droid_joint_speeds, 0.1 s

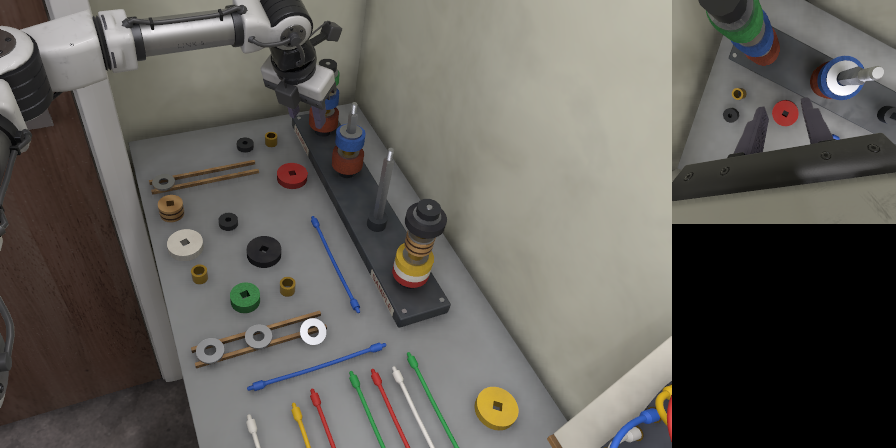R joints -52 97 92 81 -85 -74 141, 894 127 939, 33 4 -94, 14 -99 1, 43. Torso joints 629. Base. Camera 250 -369 1555, 57 36 -74, 61 -79 8

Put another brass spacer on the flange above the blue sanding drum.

[-0.21, -0.24, 0.01, -0.18, 0.23, 0.28, 0.30, 0.61, 0.000, 0.000, 0.000, 0.00]
